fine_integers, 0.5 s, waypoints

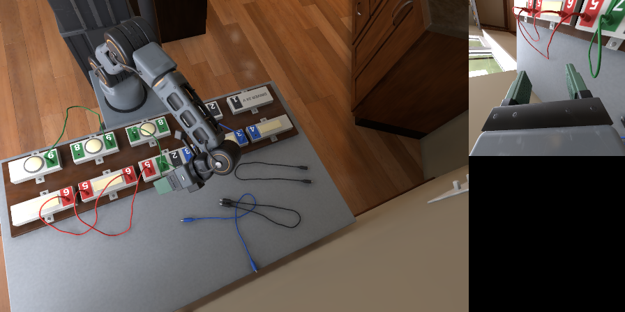R 521 34 157, -17 -76 -62, -38 63 -67, 61. Base. Camera 774 31 867, -33 26 -91, 41 91 11
52129,3350,15709,4058,-25423,11520,6142,0,0,0

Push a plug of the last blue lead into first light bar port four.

58803,6576,10459,10970,-19953,9537,6142,4,0,2
